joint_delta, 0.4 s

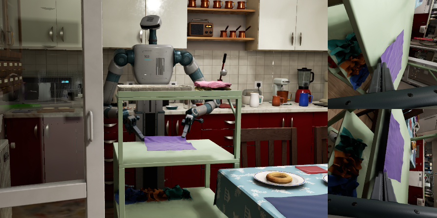R joints -23 19 -16 122 -159 35 -85, 448 -134 825, 75 43 -51, 57 0 82, 2. L joints -13 38 -38 121 -10 -31 141, 447 140 825, 75 -43 -51, 56 0 83, 2. Torso joints 840. Base. Camera 2793 -467 1301, -97 20 -12, 20 98 1

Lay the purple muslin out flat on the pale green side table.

R498498504498506495492498 L498499502498497501500498 B500500500
